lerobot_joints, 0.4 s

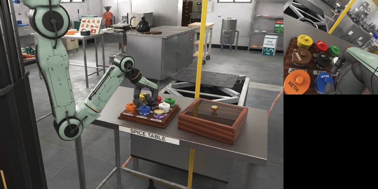R joints -26 -3 140 2 -101 -3, 427 199 81, 0 0 -100, 87 49 0, 14, tips 22 33 128, 23 80 130, 8 52 89, -13 49 79. Torso joints 627. Base. Camera 331 -898 558, 7 93 -36, 100 -7 0
{"j1.pos": -26.0, "j2.pos": -2.6, "j3.pos": 140.5, "j4.pos": 2.2, "j5.pos": -100.8, "j6.pos": -2.5, "grip.pos": 13, "thumb_x.pos": 21.7, "thumb_y.pos": 32.5, "thumb_z.pos": 128.1, "index_x.pos": 23.1, "index_y.pos": 79.9, "index_z.pos": 129.9, "middle_x.pos": 8.1, "middle_y.pos": 52.2, "middle_z.pos": 89.1, "ring_x.pos": -13.3, "ring_y.pos": 48.8, "ring_z.pos": 78.9, "t1.pos": 626.6, "forward.pos": 0.0, "left.pos": 0.0, "turn_left.pos": 0.0}

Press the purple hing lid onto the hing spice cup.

{"j1.pos": -26.0, "j2.pos": -2.5, "j3.pos": 140.6, "j4.pos": 2.2, "j5.pos": -101.0, "j6.pos": -2.5, "grip.pos": 13, "thumb_x.pos": 21.9, "thumb_y.pos": 32.7, "thumb_z.pos": 127.4, "index_x.pos": 23.1, "index_y.pos": 79.8, "index_z.pos": 130.9, "middle_x.pos": 8.1, "middle_y.pos": 52.4, "middle_z.pos": 88.6, "ring_x.pos": -13.3, "ring_y.pos": 48.8, "ring_z.pos": 78.9, "t1.pos": 667.6, "forward.pos": 0.2, "left.pos": 0.0, "turn_left.pos": 0.0}
